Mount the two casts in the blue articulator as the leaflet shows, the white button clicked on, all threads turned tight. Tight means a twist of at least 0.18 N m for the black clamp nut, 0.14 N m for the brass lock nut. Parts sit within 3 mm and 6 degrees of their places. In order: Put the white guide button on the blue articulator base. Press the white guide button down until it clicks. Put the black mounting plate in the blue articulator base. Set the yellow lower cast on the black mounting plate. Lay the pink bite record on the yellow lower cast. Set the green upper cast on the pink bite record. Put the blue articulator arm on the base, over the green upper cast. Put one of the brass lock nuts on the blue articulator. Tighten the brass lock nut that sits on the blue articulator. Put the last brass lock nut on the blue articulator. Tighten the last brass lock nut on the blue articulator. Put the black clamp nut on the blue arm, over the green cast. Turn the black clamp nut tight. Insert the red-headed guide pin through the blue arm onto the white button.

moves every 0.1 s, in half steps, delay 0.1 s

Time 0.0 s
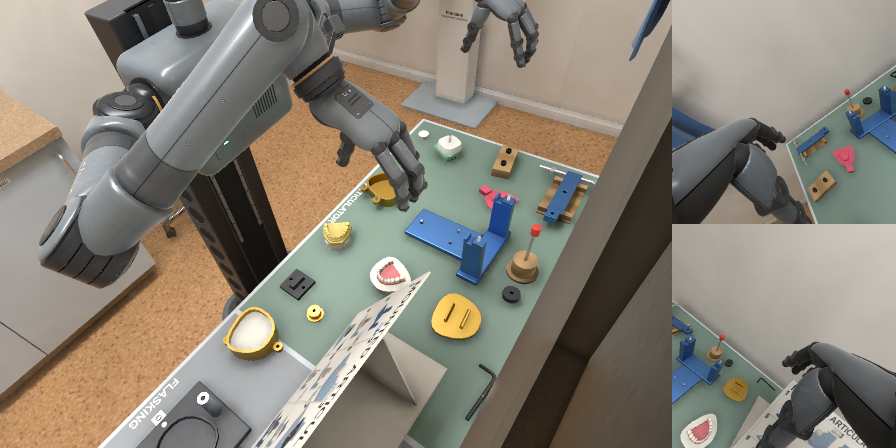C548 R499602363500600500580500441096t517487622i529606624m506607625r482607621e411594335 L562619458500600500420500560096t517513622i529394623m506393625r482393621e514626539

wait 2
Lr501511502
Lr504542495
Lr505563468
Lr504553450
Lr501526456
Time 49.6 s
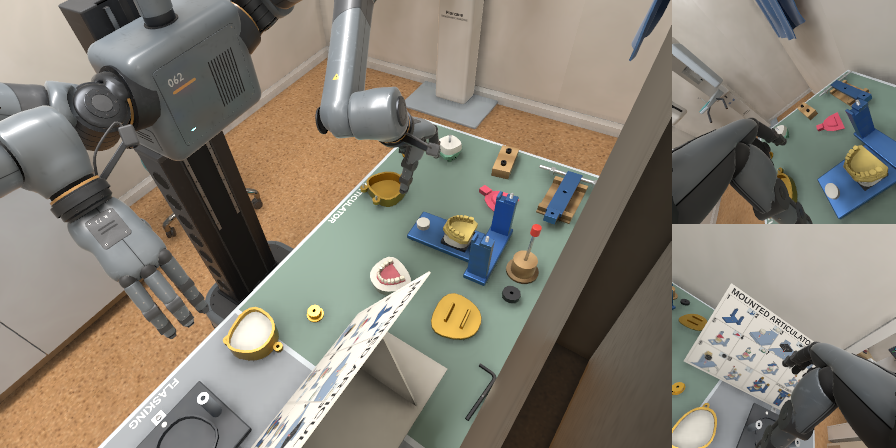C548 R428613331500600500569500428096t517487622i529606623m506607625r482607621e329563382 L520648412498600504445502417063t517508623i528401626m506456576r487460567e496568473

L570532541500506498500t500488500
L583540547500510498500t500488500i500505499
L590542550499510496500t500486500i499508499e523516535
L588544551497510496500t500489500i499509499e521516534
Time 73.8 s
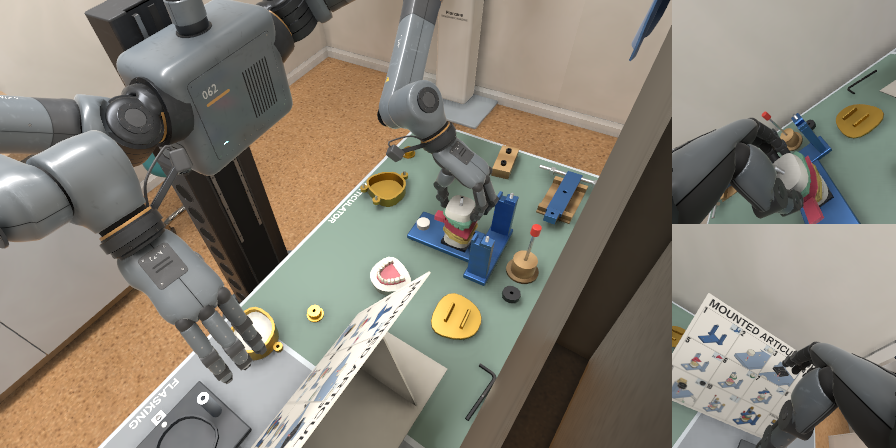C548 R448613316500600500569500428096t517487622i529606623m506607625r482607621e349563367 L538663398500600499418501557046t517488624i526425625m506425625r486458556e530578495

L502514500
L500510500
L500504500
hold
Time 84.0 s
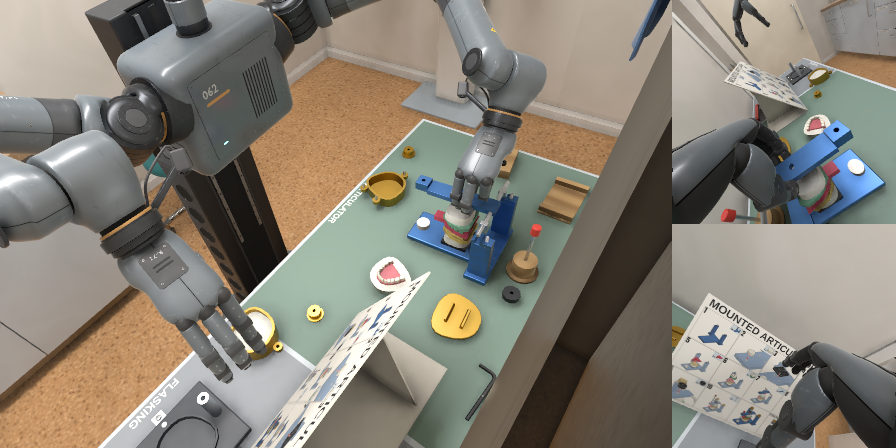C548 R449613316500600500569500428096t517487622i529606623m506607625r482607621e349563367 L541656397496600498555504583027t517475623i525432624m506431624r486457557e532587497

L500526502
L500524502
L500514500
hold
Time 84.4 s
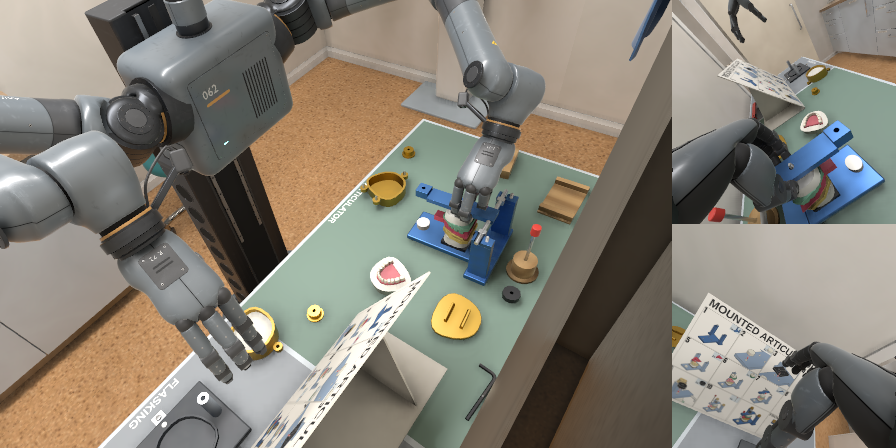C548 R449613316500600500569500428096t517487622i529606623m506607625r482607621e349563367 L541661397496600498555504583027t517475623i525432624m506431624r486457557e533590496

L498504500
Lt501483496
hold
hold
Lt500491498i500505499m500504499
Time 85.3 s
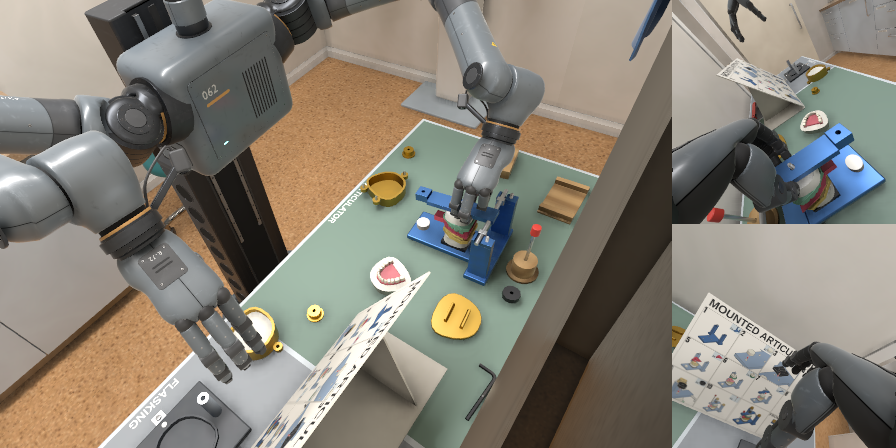C548 R448613316500600500569500428096t517487622i529606623m506607625r482607621e349563367 L541661397496600498556504583030t517477623i526430624m506430624r486457557e533590496

Lt500503500i500497500m500497500
Lt500507500i501494500m500494500r500501504
Lt500508500r500502506
Lt500507500r500503507
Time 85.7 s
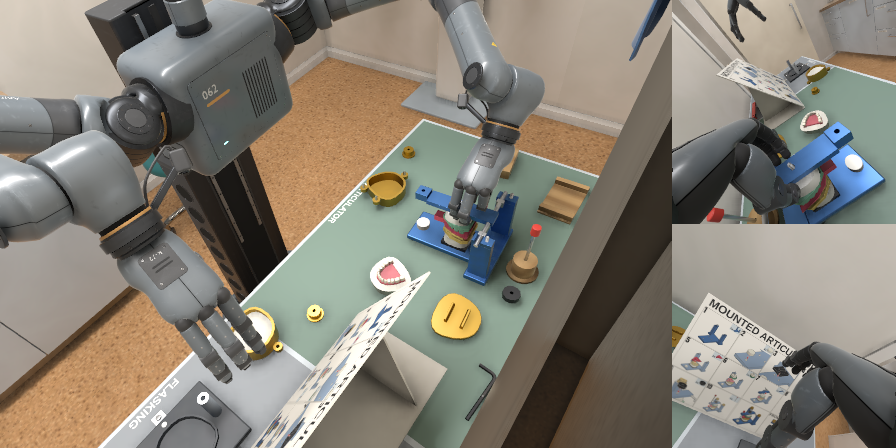C548 R448613316500600500569500427096t517487622i529606623m506607625r482607621e349563367 L541661397496600498556504583039t517481623i526425625m506425624r487458558e533590496

Lt500502500r500502506
L500488500t500501500i500498500m500498500e498486498
L498468500i500498500m500498500r500500503
L496446501
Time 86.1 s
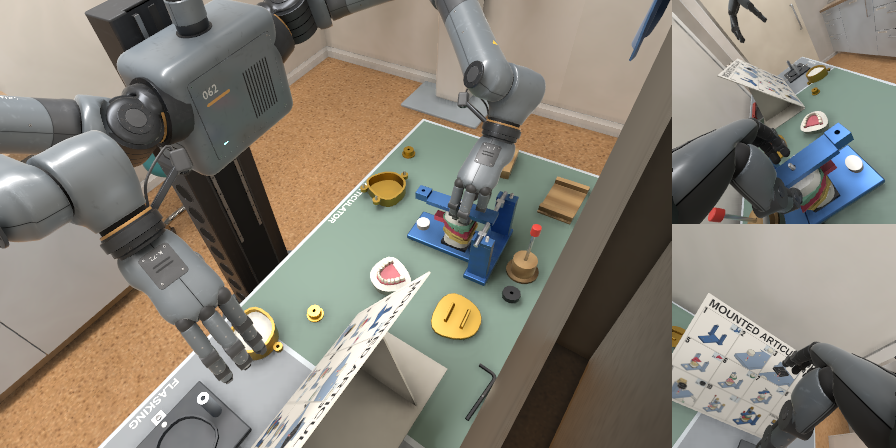C548 R449613316500600500569500428096t517487622i529606623m506607625r482607621e349563367 L541660397496600498555504583046t517485623i526423625m506422624r487460565e532589496

L490434501
L468438500500498500500
L433458499502496500500
L407478497500494498500e488464518
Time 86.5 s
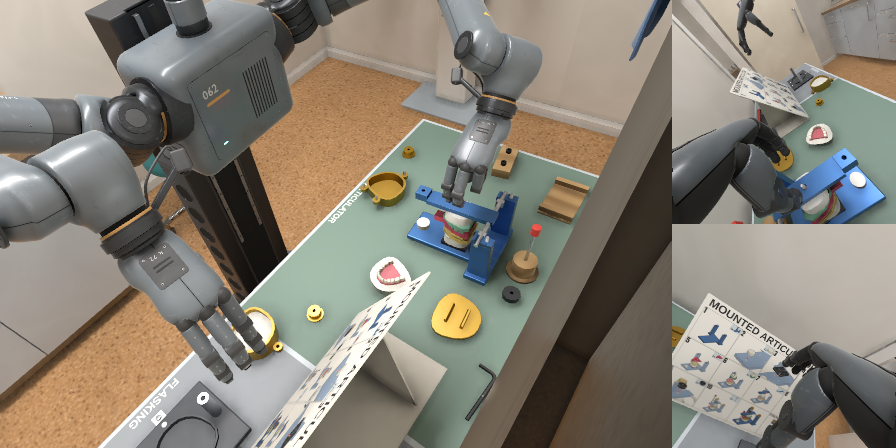C548 R449613316500600500569500428096t517487622i529606623m506607625r482607621e349563367 L535647397496600498554504584047t517485623i526422624m506421624r487460567e531583499

L393496496500494498500e487464512
L387508497500494500500e488468504
L389516497500492500500e489470495
L390522495498492500500e490466483
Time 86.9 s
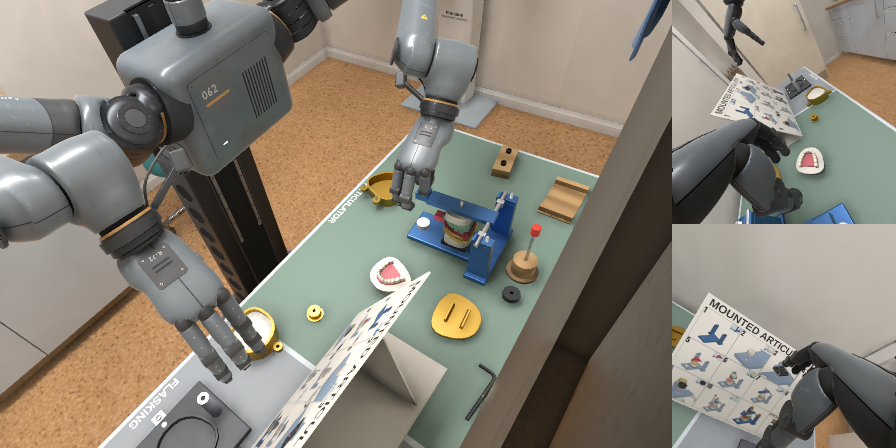C548 R448613316500600500569500428096t517487622i529606623m506607625r482607621e349563367 L512647396497600499550503586047t517485623i526422624m506421624r487460567e528576502

L390528491498492500500
L394534478498492500500
L402538459500490500500
L413538439500492500500
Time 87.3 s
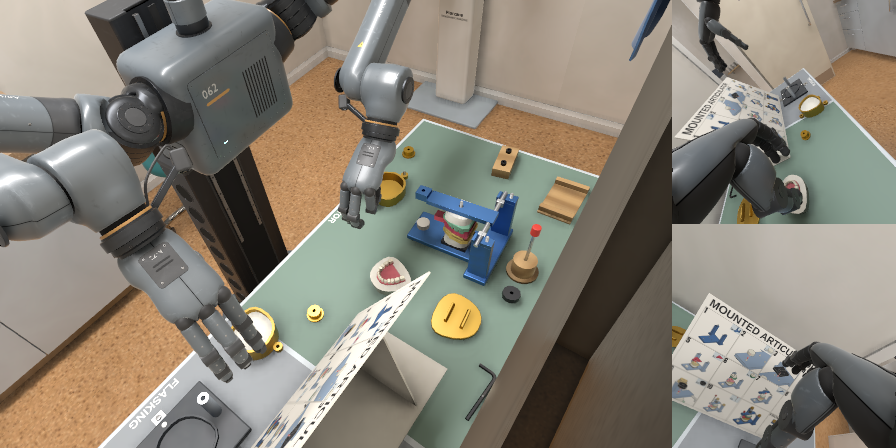C548 R448613317500600500569500428096t517487622i529606623m506607625r482607621e349563367 L488653392498600498545503589047t517485623i526421624m506421624r487460567e526567493

L425538423498492500500
L434538412496492501500
L441538407496492501500
L448544412498492500500
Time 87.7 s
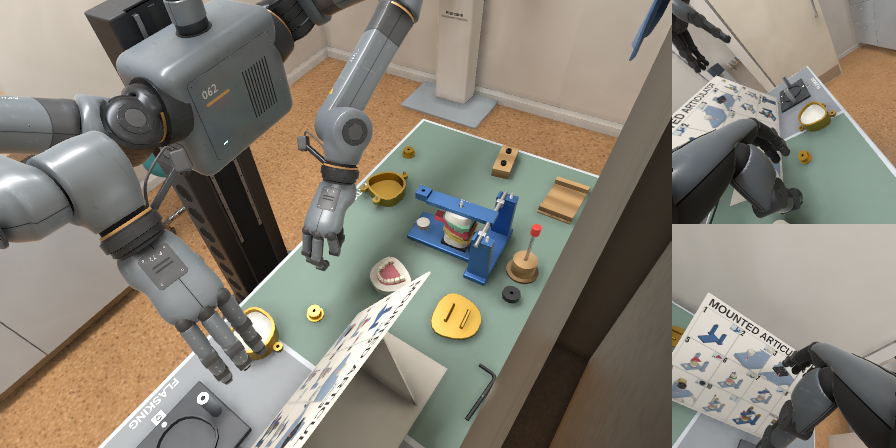C548 R449613316500600500569500427096t517487622i529606623m506607625r482607621e349563367 L471662376498600498541503591047t517485623i526421624m506421624r487460567e525574471

L455554421498492500500
L468558442
L486552470498496498500
L501536490
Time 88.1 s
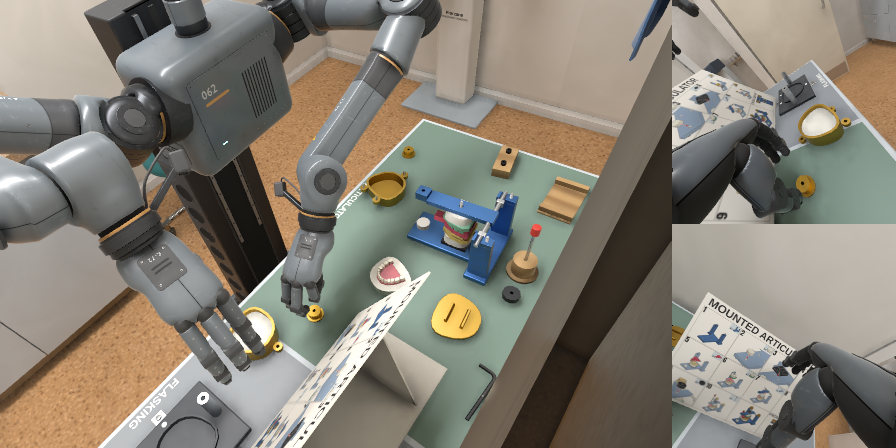C548 R448613316500600500569500427096t517487622i529606623m506607625r482607621e349563367 L462674362498600498538503593047t517485623i526421624m506421624r487460567e521589453

L506518499498498500500
L504506499
Le500500500
hold
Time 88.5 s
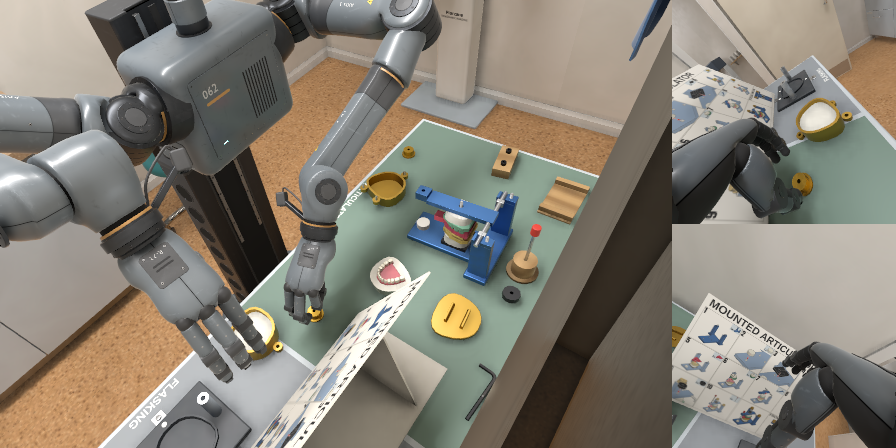C548 R449613316500600500569500428096t517487622i529606623m506607625r482607621e349563367 L462677361499600497536503593047t517485623i526421624m506421624r487460567e521594452

hold
hold
L500516500
L500534500
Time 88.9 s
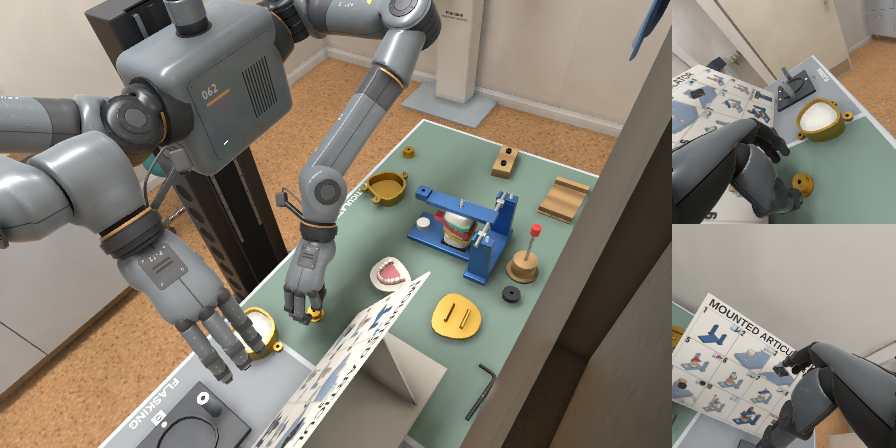C548 R448613316500600500569500428096t517487622i529606623m506607625r482607621e349563367 L462678361499600497536503593047t517485623i526421624m506421624r487460567e521594452

L500542500
L502542500
L500532500
L500522500
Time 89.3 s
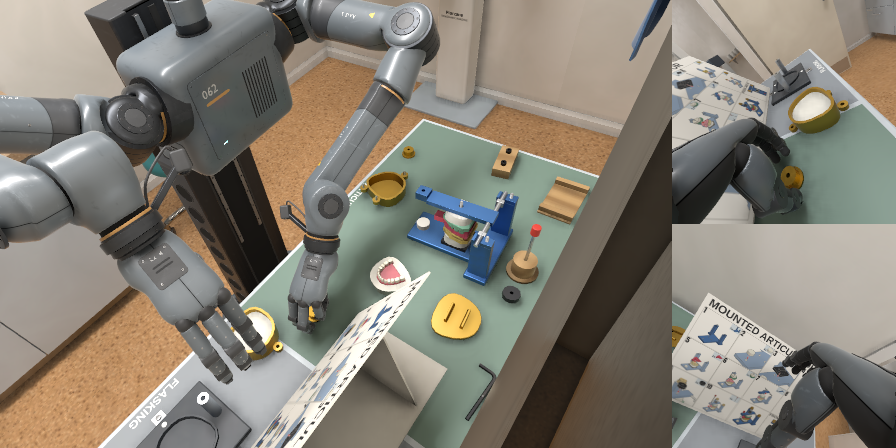C548 R448613316500600500569500428096t517487622i529606623m506607625r482607621e349563367 L462687361499600497536503593047t517485623i526421624m506421624r487460567e521601451

L500510502
L500504502
hold
hold
L500498500t500495500i500505500m500505500
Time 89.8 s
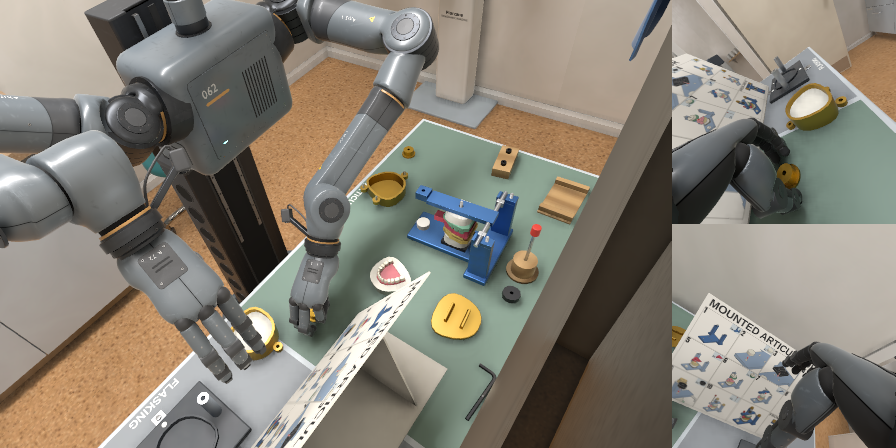C548 R448613316500600500569500428096t517487622i529606623m506607625r482607621e349563367 L462688361499600497536503593047t517485623i526421624m506421624r487460567e520604451

L500492500t500489500i499511500m500511500
L500490500t500488500i499512500m500512500
Lt500490500i499512500m500512500
Lt500491500m500510500
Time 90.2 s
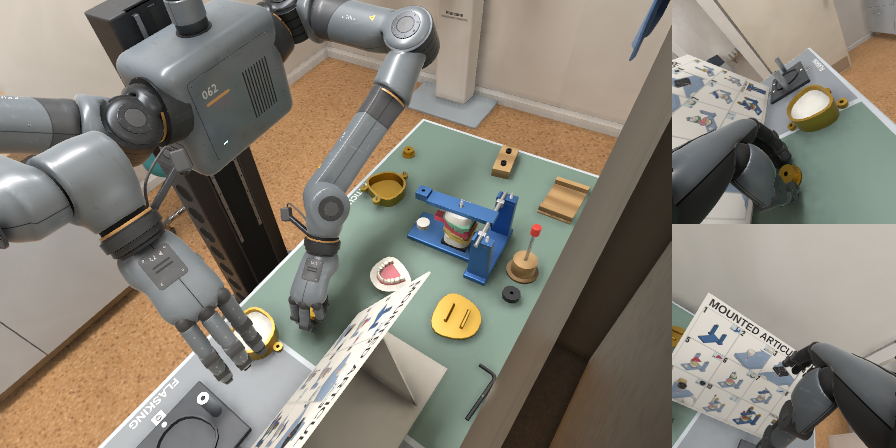C548 R448613316500600500569500428096t517487622i529606623m506607625r482607621e349563367 L462687361499600497536503593026t517475623i525432625m506432624r487460567e521603451

Lt500492500i500505500m500505500
Lt500501500i500501500m500500499
Lt501496498i500503499m500502498r500500499
Lt501491497i500505498m500505497r500500497
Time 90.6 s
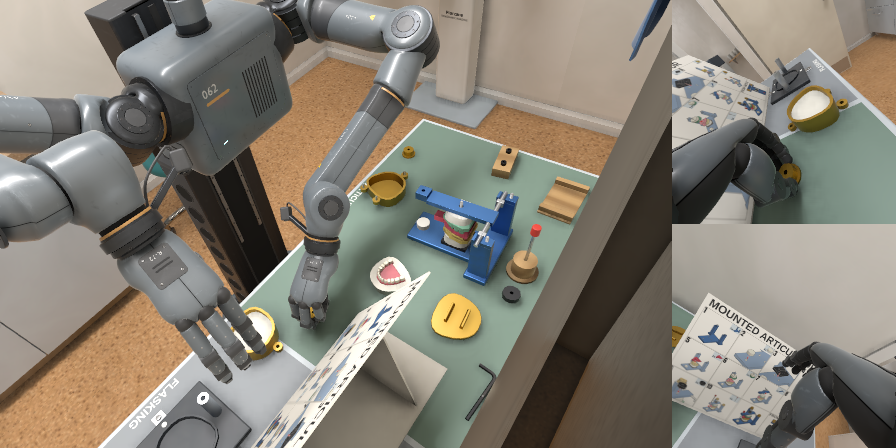C548 R448613316500600500569500428096t517487622i529606623m506607625r482607621e349563367 L462687361499600497536503593020t517473624i525436625m506436625r487460567e521603452

Lt501489497i500505498m500506498
Lt501488497i500506498m500507498r500500497
Lr500500497
L500496500r500500497
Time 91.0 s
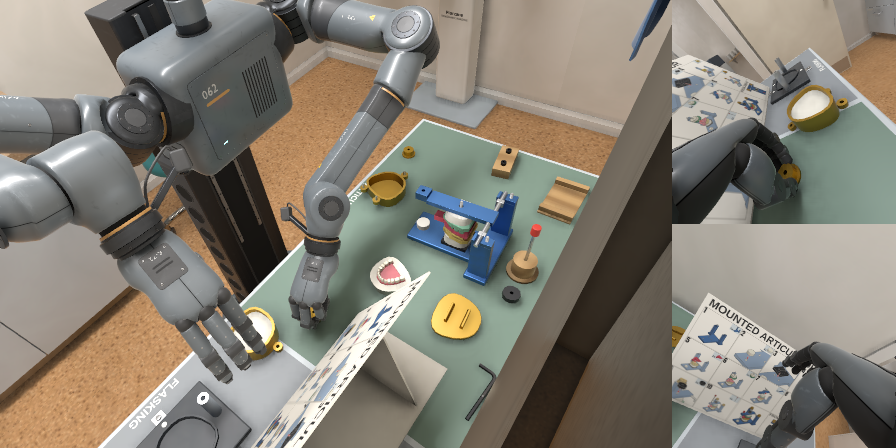C548 R448613316500600500569500428096t517487622i529606623m506607625r482607621e349563367 L462687361499600497536503593017t517471623i525438624m506437624r487460563e521603452

L502478502500496500500r500500497e503482504
L507458505500490500500e508472511
L521444517500478500500r500500497e520472532
L537440531500466500500e529476549
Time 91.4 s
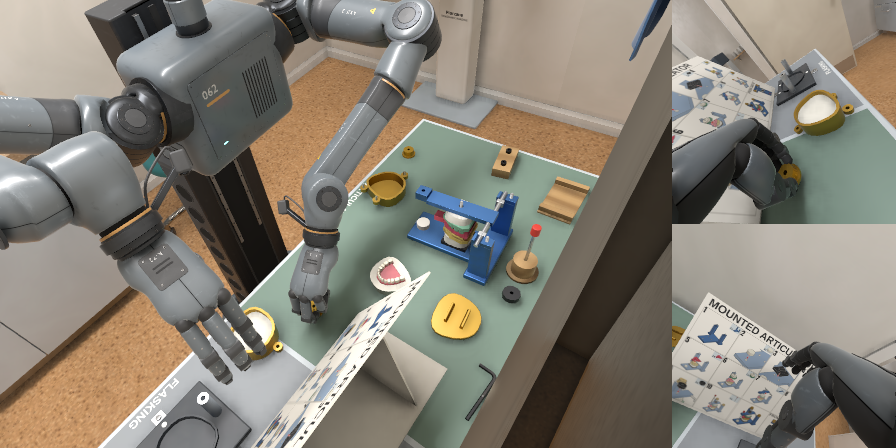C548 R448613316500600500569500428096t517487622i529606623m506607625r482607621e349563367 L463681362499600497531503595017t517471623i525438624m506437624r487460560e521600453

L552446543500456500500e528480555
L559456548500452500500r500499499e528486561
L563462544500450500500e524490557
L566468537500448500500e517488548
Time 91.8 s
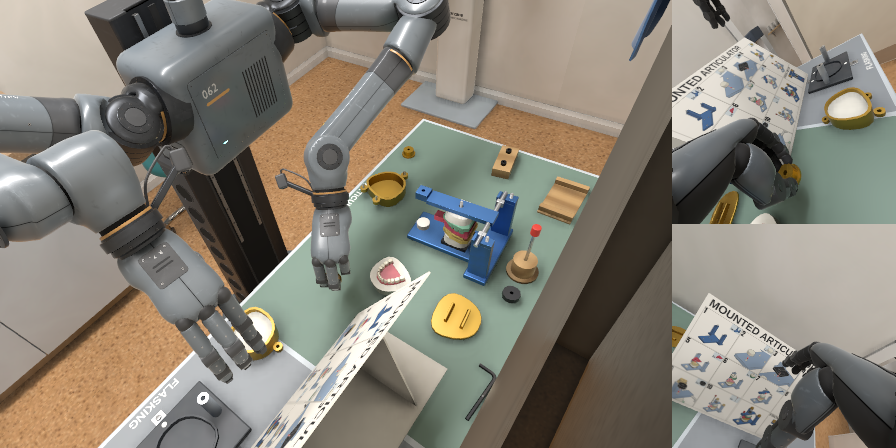C548 R449613316500600500569500428096t517487622i529606623m506607625r482607621e349563367 L475670371500600496498504600017t517471623i525438624m506437624r487459558e528596465

L567468529500448500500r500499499e509484535
L569468521502446500500e508482527
L571470515502444500500e502482514
L570470509502444500500e499482504
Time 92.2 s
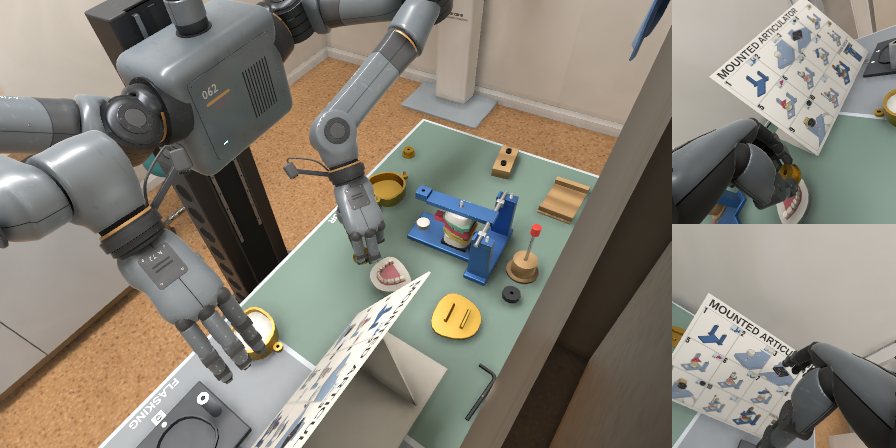C548 R448613316500600500569500428096t517487622i529606623m506607625r482607621e349563367 L490663377501600497458503591017t517471623i525438624m506437624r487458557e530593474

L571470504500446500500e496484499
L572470498500446500500
L572470496502444500500
L572470496502444500500
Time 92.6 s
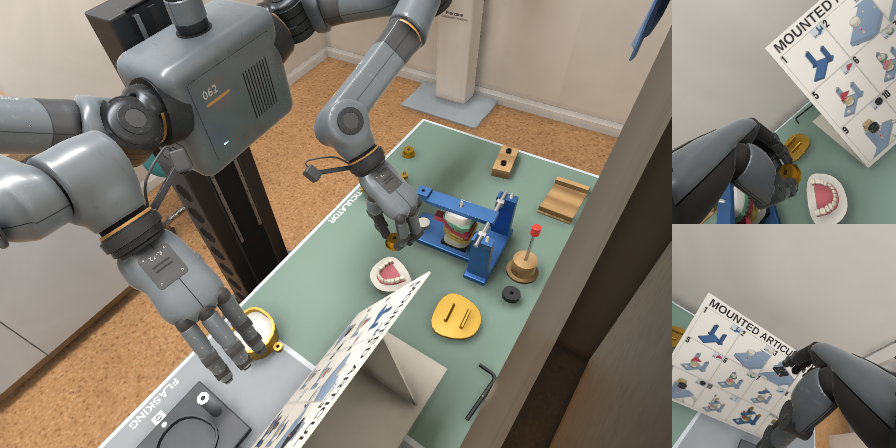C548 R448613316500600500569500428096t517487622i529606623m506607625r482607621e349563367 L506656378501600497425503566017t517471623i525438624m506437624r487458557e530590475

L574470496500446498500
L572470494500448498500e491486479
L576468494502446500500e488484473
L578468495502448500500e488488473
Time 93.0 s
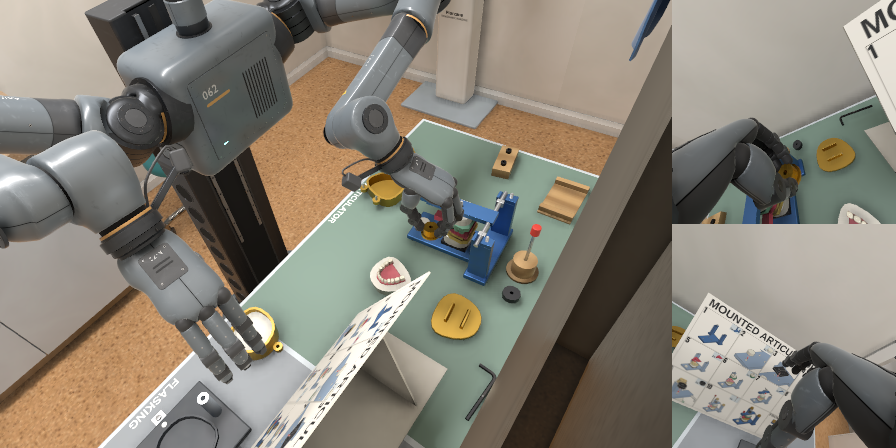C548 R448613316500600500569500427096t517487622i529606623m506607625r482607621e349563367 L522649377503600499405503530017t517471623i525438624m506437624r487458557e529587471

L580474495500452500500
L580482495500458500500
L568496497500466498500
L550514497500474498500
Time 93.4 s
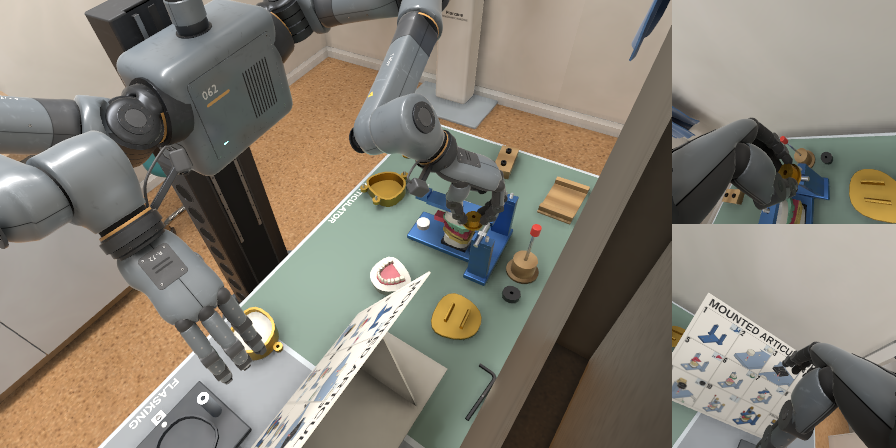C548 R448613316500600500569500427096t517487622i529606623m506607625r482607621e349563367 L540645376502600500400502495017t517471623i525438624m506437624r487458557e527586465

L526528498500484498500
L508532499
L500524500500498500500
L498514500
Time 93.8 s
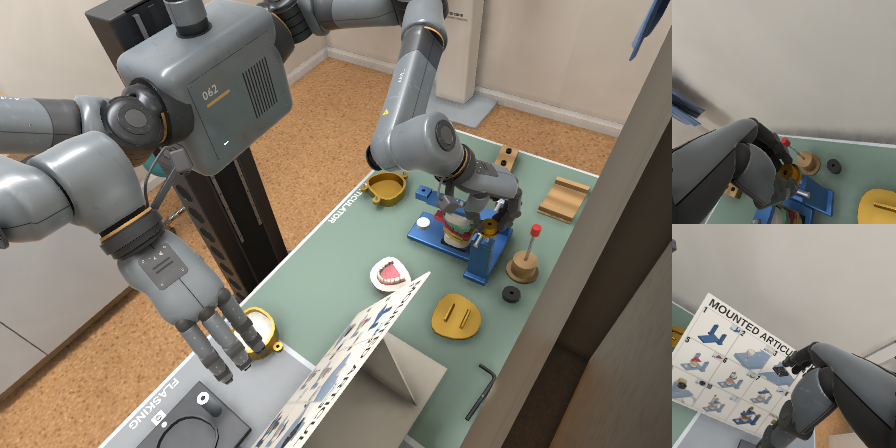C548 R448613316500600500569500428096t517487622i529606623m506607625r482607621e349563367 L545651375503600501401503485017t517471623i525438624m506437624r487458557e526590462

hold
L500502500
hold
hold
hold
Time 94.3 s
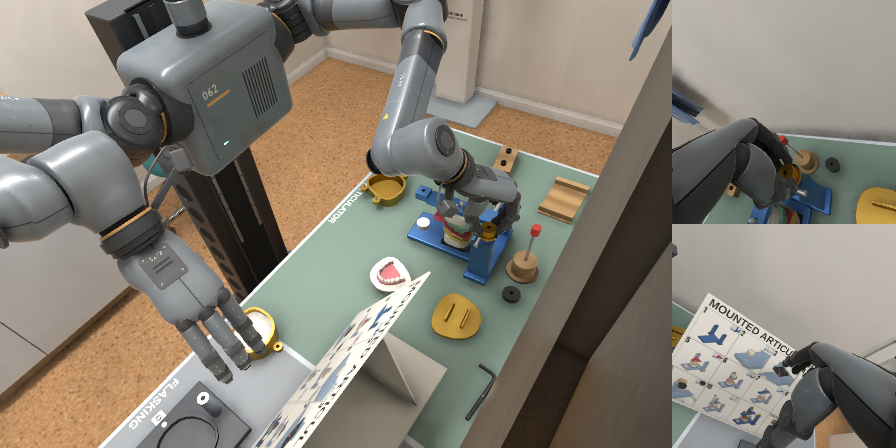C548 R448613316500600500569500428096t517487622i529606623m506607625r482607621e349563367 L545652375503600501401503484017t517471623i525438624m506437624r487458557e526591461

L502508502504500499500
L502514500506500499500
L502516500e497502490
L500514500e497498494
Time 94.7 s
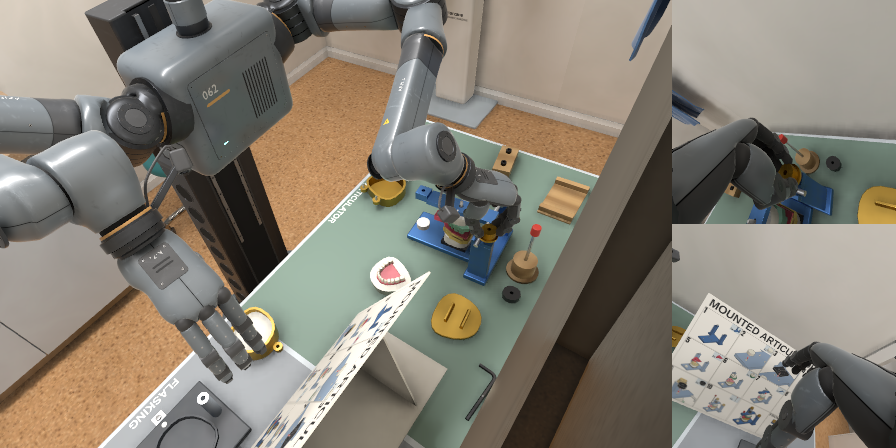C548 R449613316500600500569500428096t517487622i529606623m506607625r482607621e349563367 L545654375503600503401504485017t517471623i525438624m506437624r487458557e525592460

L500512500
L500510500
L500508500
L500506500
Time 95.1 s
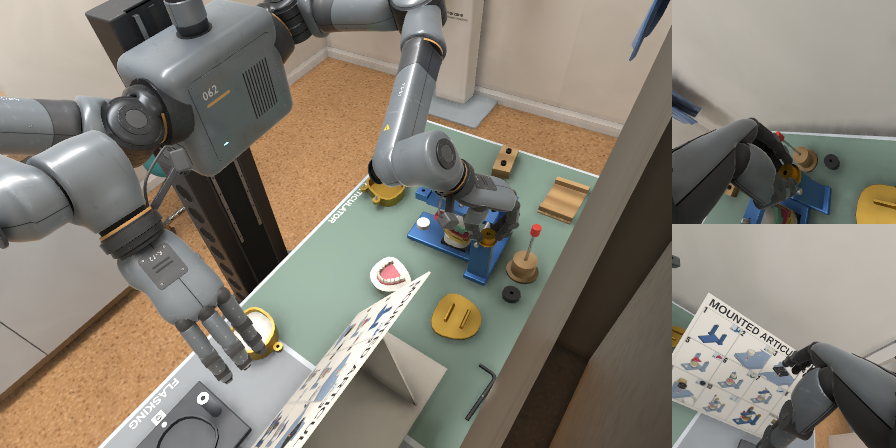C548 R448613316500600500569500428096t517487622i529606623m506607625r482607621e349564367 L545657375503600503401504485017t517472623i525438624m506437624r487458557e525592460

hold
L500504500
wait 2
L500504500502506502500t501478493i499509498m500510496r500499501
L500504502502516502500t503466485i499516494m500517492
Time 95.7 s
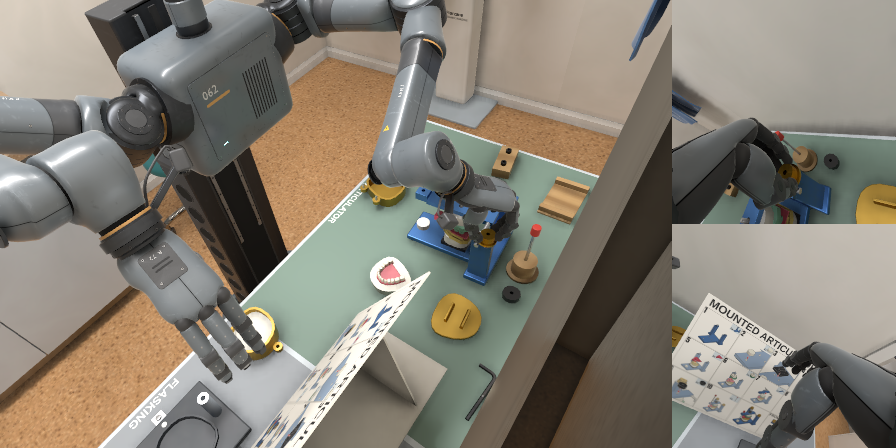C548 R448613316500600500569500428096t517487622i529606623m506607625r482607621e349564367 L545657375503600503401504485017t517471623i525438624m506437624r487458557e525593460

L500502502500532500500t504463482i499518493m500519491r500499500
L500500502500552500500t504463483i499518493
L501500504500578500500t505465484e526490573
L501500504500596500500t504467486i499516494m500518492
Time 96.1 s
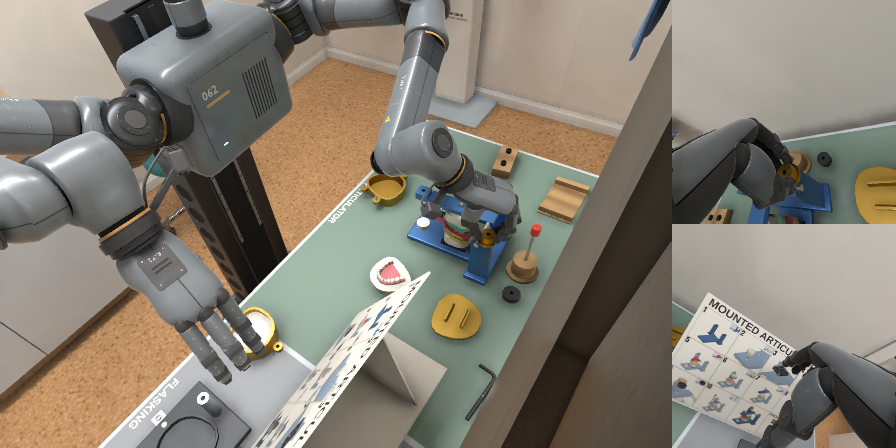C548 R448613316500600500569500427096t517487622i529606623m506607625r482607621e349564367 L545657375504600503401503517015t516470623i525439624m506437624r486457557e528592466

L503500506500604500500t504471488i499514495m500516493e520490588
L503500506500606500500t503474490i499512496m500514494r500500499
L503500506500598500500t503477492i499510497m500513495
L505502505500586502500t502479493i499510497m500512495e500482532
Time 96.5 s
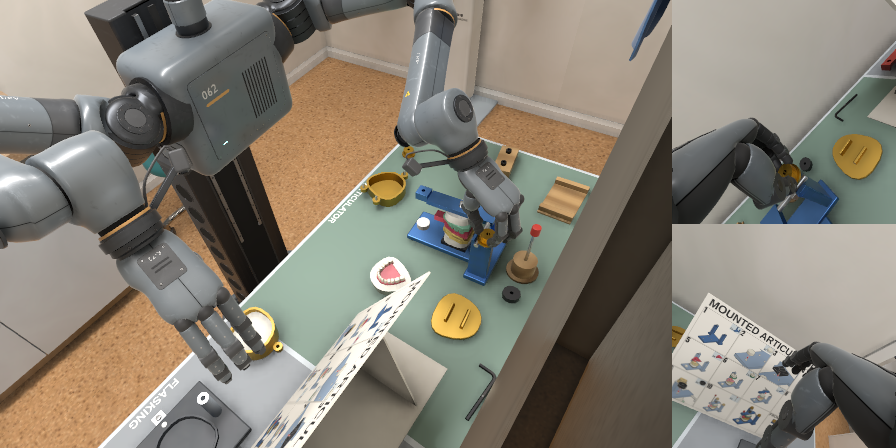C548 R448613316500600500569500427096t517487622i529606623m506607625r482607621e349563367 L544657376505600500441503581015t517470623i525439624m506437625r486457557e532590483

L505502503500576500500t502482494i499509497m500511495
L505502503498562500500t501483495m500511496e497482505
L505502503498542500500m500510496
L505500503500518500500t501479493i499511497m500512495
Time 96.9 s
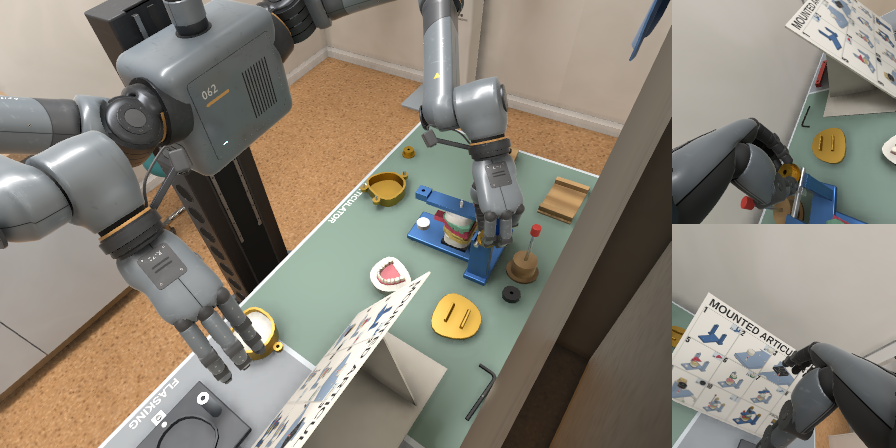C548 R448613316500600500569500427096t517487622i529606623m506607625r482607621e349563367 L545657376503600496489504599016t517471623i525438625m506438625r486457556e532586488

Lt501477492
L504502501t501476491i499512496m500513494
hold
L504502501502508500500t501477492
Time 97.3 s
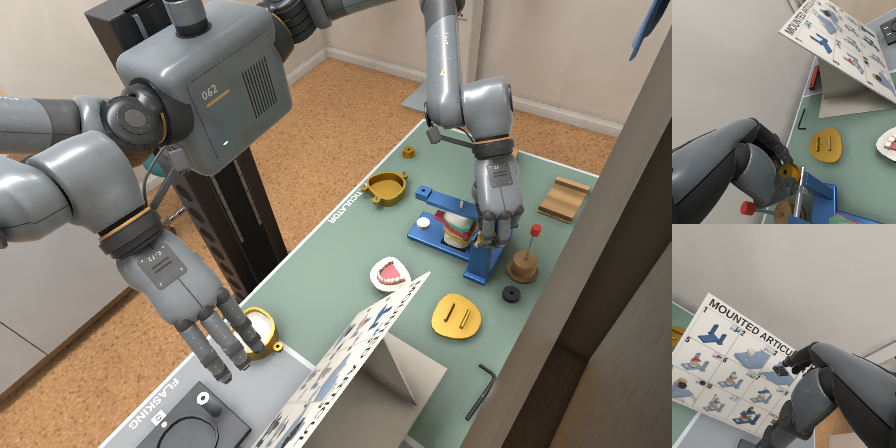C548 R448613316500600500569500427096t517487622i529606623m506607625r482607621e349563367 L545657376503600496493504600016t517470623i525438625m506438625r486457556e532586488

L504502501502526500500i499511496
L502502502502546500500e505536495
L504502501500562500500t501478493m500512495e508568487
L505502503500572502500e504574471
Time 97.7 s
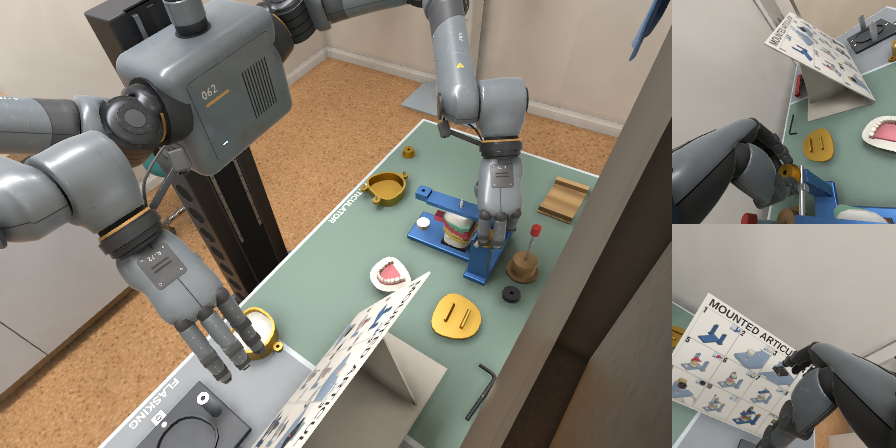C548 R448613316500600500569500428096t517487622i529606623m506607625r482607621e349563367 L545657376503600497518503598016t517470623i525439625m506438624r486457556e532590487

L505502503500580502500
L506502501500588500500
L506502501500594500500t501480493i499510497m500512495
L506502499500592500500
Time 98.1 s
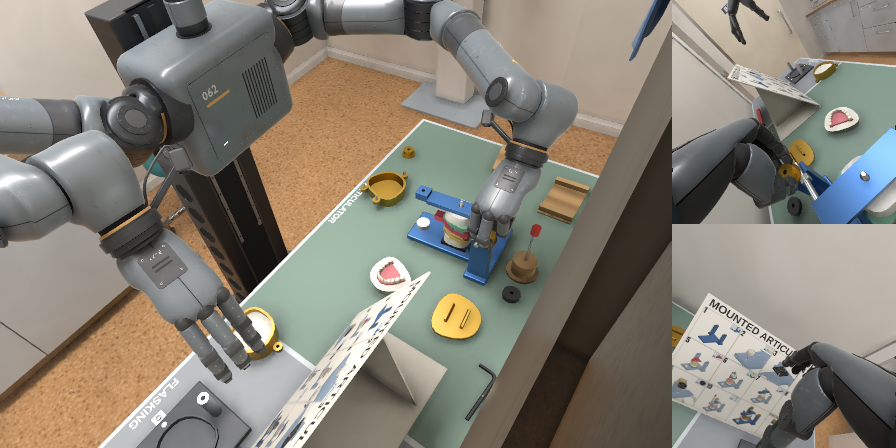C548 R448613316500600500569500428096t517487622i529606623m506607625r482607621e349563367 L545657376500600495572503570016t517470623i525438625m506437625r486457556e532603476

L504504499500574502500t500481494
L502504500502552502500
L502502500502528500500
hold
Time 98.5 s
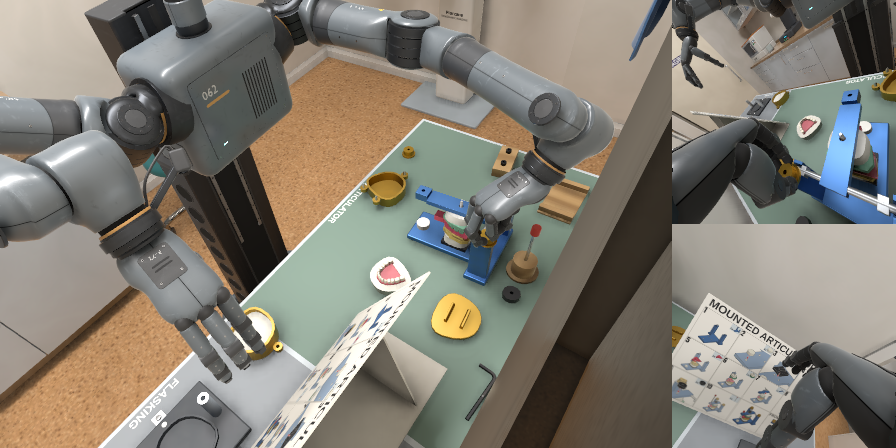C548 R448613316500600500569500428096t517487622i529606623m506607625r482607621e349563367 L545657376497600496596504528016t517470623i525438625m506437625r486457556e521604453

hold
L500502502500498500500t500484495i500508497m500509496
L500502500500496500500t500494498i500503499m500504498
L500502500500492500500t501500500i500499500m500499500
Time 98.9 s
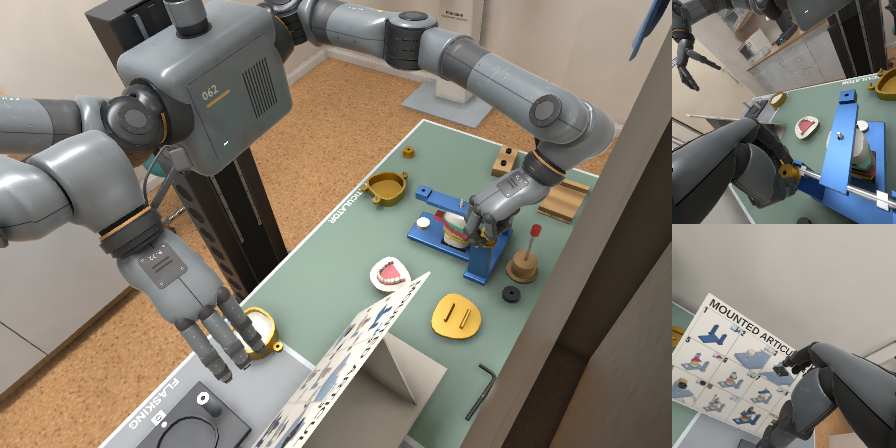C548 R448613316500600500569500428096t517487622i529606623m506607625r482607621e349563367 L545657376497600496596504527016t516470623i525438624m506437625r486457556e520604451

L500500500500484500500t501501500i500499500m500499500
L502500500500466500500t501501500i500498500m500498500
L500500500500444500500t500502500i500497500m500498500
L500500502500422500500t500505500i501494500m500495500r500500501e544496615
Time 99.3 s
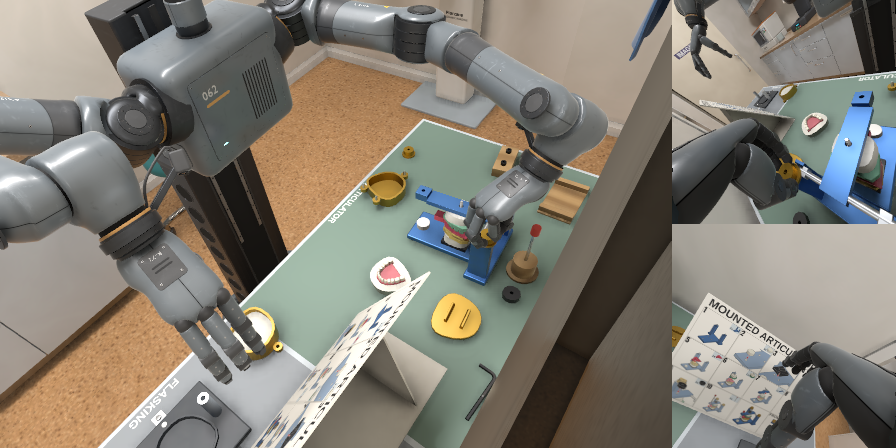C548 R448613316500600500569500428096t517487622i529606623m506607625r482607621e349564367 L545657376498600496589503546021t517473623i525436625m506435625r486457556e525605459

L498500502500406498500t500506500i501492500m500494500r500501505
L496498501498406500500t500504500i501493500r500503506e523462596
L496498499498416500500t500501500i500497500r500502507
L498498498498422500500i500501500r500501505
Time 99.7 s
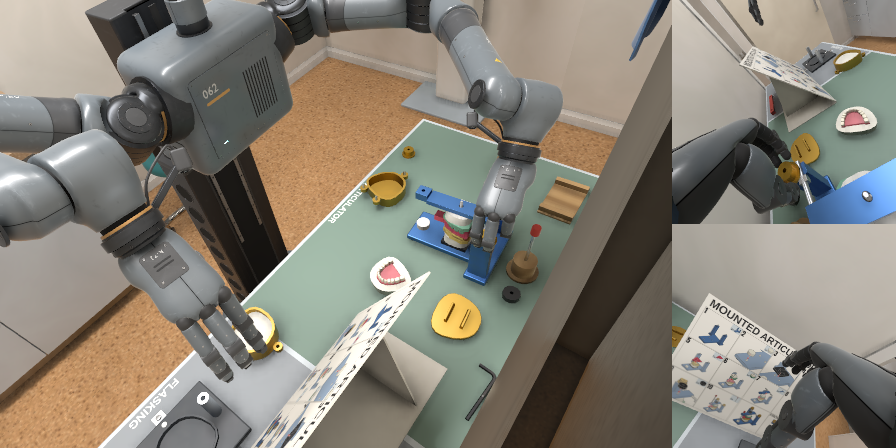C548 R449613317500600500569500428096t517487622i529606623m506607625r482607621e349563367 L545657376501600496541503591033t517478623i526428625m506429625r487459561e533601481

L498500498498426500500r500500504
L500498498498430498500i500501500e496454515
L500498498498430500500r500500502
L498498498498424500500
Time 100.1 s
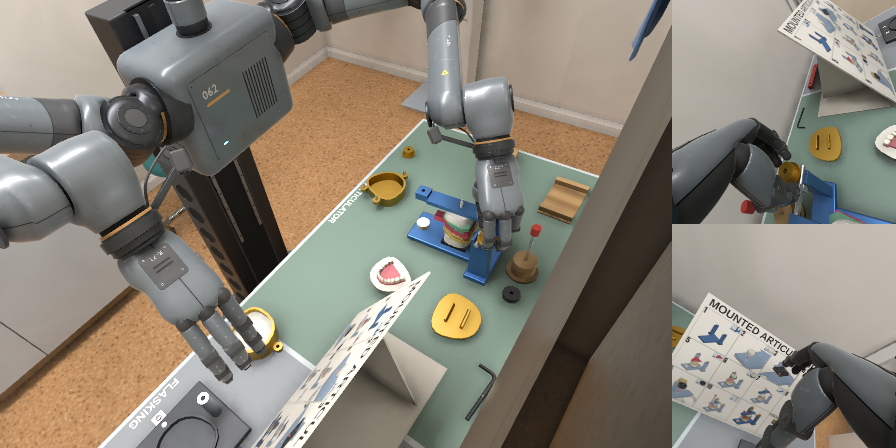C548 R449613316500600500569500428096t517487622i529606623m506607625r482607621e349563367 L545657376504600498488503599032t517478623i526429625m506429625r487460566e533592489

L497500496500416500500
L499500496500408500500e497504460
L503498495498398500500
L501498496500390498500
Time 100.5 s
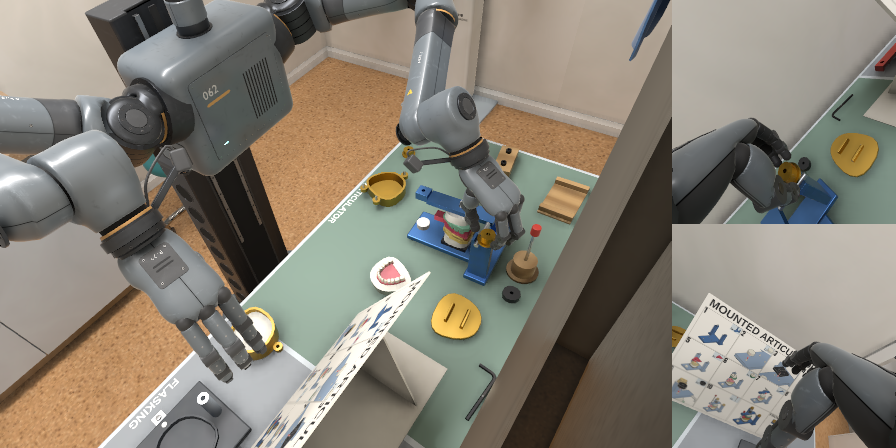C548 R449613316500600500569500428096t517487622i529606623m506607625r482607621e349563367 L545657376504600500430502571032t517478623i526429625m506429625r487460567e532591485

L501498496500386498500e476506398
L501500496502384500500
L502500498502384500500
L498500500502386500500e448520396
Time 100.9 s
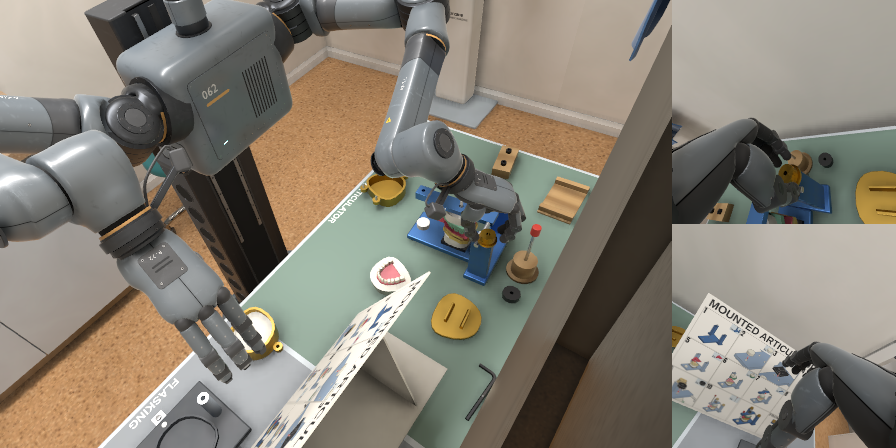C548 R448613316500600500569500427096t517487622i529606623m506607625r482607621e349563367 L545657375503600503400503493032t517478623i526429625m506429625r487460567e528594465

L498502500502392502500e434492400
L498502500502398502500e420480400
L498498500502414500500e420490414
L498494498500438500500
